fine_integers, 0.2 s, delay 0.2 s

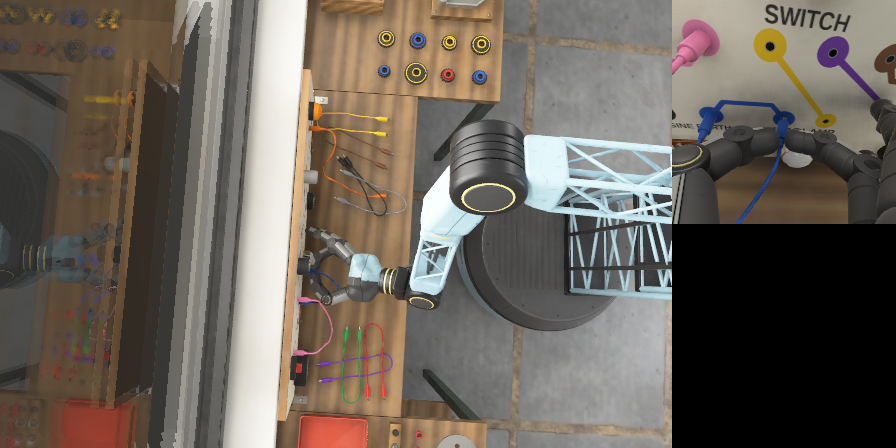R 840 112 94, 93 -11 -36, -9 -99 7, 3, tips 0 -16 159, 30 94 176, 0 10 162, -30 94 176. Base. Camera 793 118 1467, 0 -9 -100, -100 -3 1
84039,11209,9352,25000,-573,17174,339,0,-1626,15926,3034,9413,17649,0,1042,16172,-3034,9403,17626,0,0,0

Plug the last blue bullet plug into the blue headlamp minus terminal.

84228,10869,9261,22950,-168,20066,0,0,471,14428,3034,9422,17641,0,-2157,13679,-3034,9344,17668,-1,0,1
